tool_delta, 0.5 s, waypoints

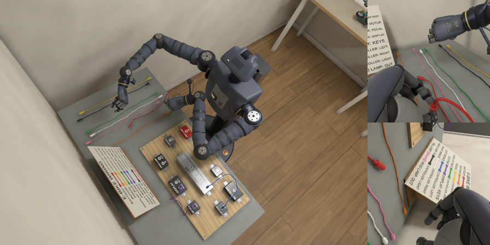R -252 1307 708, -65 56 -51, 61 -2 -79, 10, tips 15 29 124, 15 65 126, 6 43 74, -10 41 66, -21 39 59. L 59 1289 767, -43 81 41, 83 18 53, 0, tips 13 -37 122, 18 -57 124, 6 -45 63, -10 -42 56, -21 -38 54. Base. Camera 1448, 11 89 44, 99 -12 0

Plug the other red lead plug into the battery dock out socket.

R603586518444501462499t500499501i500500500m500500500r500500500l500500499 L500500500t506479491i502521491m500501501r500500499l501500500 B500500500
